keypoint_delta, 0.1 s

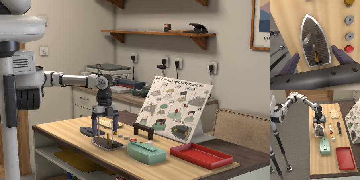R -135 504 1827, 0 100 0, 80 0 60, 97. Base. Camera 580, 0 17 99, 100 0 0

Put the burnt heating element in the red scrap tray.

R501508497501500500501500500 B500500500
